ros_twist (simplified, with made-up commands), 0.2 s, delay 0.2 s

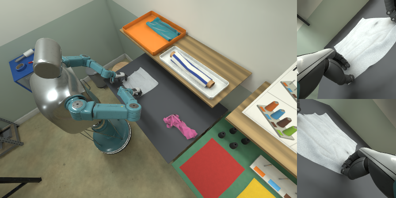R 451 -129 15, 2 0 -100, 100 0 2, 0, tips 17 42 123, 22 55 125, 4 50 123. L 438 100 16, 3 0 -100, -100 0 -3, 27, tips 15 -26 124, 21 -67 125, 4 -67 125. Base. Camera 250 -797 1073, 20 47 -86, 80 -59 -13

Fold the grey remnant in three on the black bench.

right_twist: {linear: {x: 0.000, y: 0.000, z: 0.000}, angular: {x: 0.00, y: 0.00, z: 0.00}}
right_gripper: {position: 0.000}
right_thumb: {thumb_x: 0.000, thumb_y: 0.000, thumb_z: 0.000}
right_index: {index_x: 0.000, index_y: 0.000, index_z: 0.000}
right_middle: {middle_x: 0.000, middle_y: 0.000, middle_z: 0.000}
left_twist: {linear: {x: 0.000, y: -0.002, z: -0.020}, angular: {x: 0.00, y: 0.00, z: 0.00}}
left_gripper: {position: 0.027}
left_thumb: {thumb_x: 0.000, thumb_y: 0.000, thumb_z: 0.000}
left_index: {index_x: 0.000, index_y: 0.000, index_z: 0.000}
left_middle: {middle_x: 0.000, middle_y: 0.000, middle_z: 0.000}
cmd_vel: {linear: {x: 0.000, y: 0.000}, angular: {z: 0.00}}
